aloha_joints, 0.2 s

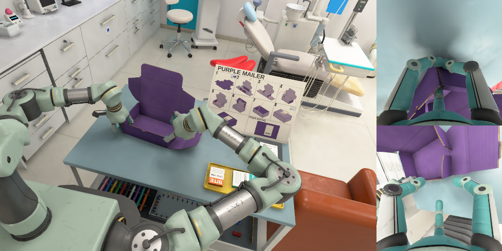R joints 95 56 -85 118 -115 71 13, 529 -170 144, 43 44 -79, -70 -39 -60, 62, tips 0 -40 146, 33 19 146, -33 19 146. L joints 90 22 -91 84 -129 97 82, 601 84 30, 20 -5 -98, 65 75 10, 6, tips 0 11 142, 9 7 139, -8 -6 142. Torso joints 329. Base. Camera -115 -286 809, 72 7 -69, 18 -98 9
[1.565, 0.386, -1.591, 1.462, -2.247, 1.686, 1.424, 0.04, 0.000, 0.011, 0.142, 0.009, 0.007, 0.139, -0.008, -0.006, 0.142, 1.658, 0.979, -1.479, 2.057, -2.002, 1.244, 0.222, 0.43, 0.000, -0.040, 0.146, 0.033, 0.019, 0.146, -0.033, 0.019, 0.146, 0.329, 0.000, 0.000, 0.000]

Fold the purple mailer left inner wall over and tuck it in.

[1.564, 0.384, -1.593, 1.459, -2.249, 1.687, 1.424, 0.08, 0.003, -0.008, 0.129, -0.013, 0.007, 0.126, 0.002, 0.019, 0.129, 1.694, 0.900, -1.499, 2.002, -2.058, 1.357, 0.391, 0.47, 0.000, -0.041, 0.146, 0.036, 0.021, 0.146, -0.035, 0.021, 0.146, 0.329, 0.000, 0.000, 0.000]
